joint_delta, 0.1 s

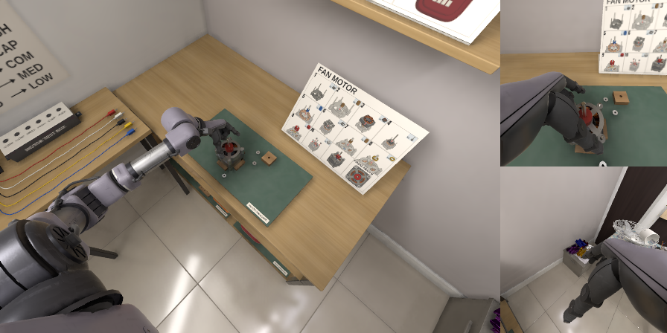R joints -3 7 135 -21 -100 67, 403 -362 246, 31 13 -94, 38 -92 0, 96, tips 15 -12 123, 26 105 124, 5 106 125, -16 106 122, -40 102 103. L joints -6 40 103 47 -54 39, 483 409 122, 9 -49 -87, -93 -35 11, 68, tips 15 10 123, 26 -103 125, 5 -43 74, -11 -40 66, -27 -38 59. Torso joints 480. Base. Head 43 63. Camera 206 43 833, 33 31 -89, 68 -73 0

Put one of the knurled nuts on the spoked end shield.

L500500500500500500502t500502500i500498499m500500500r500500500l500500500
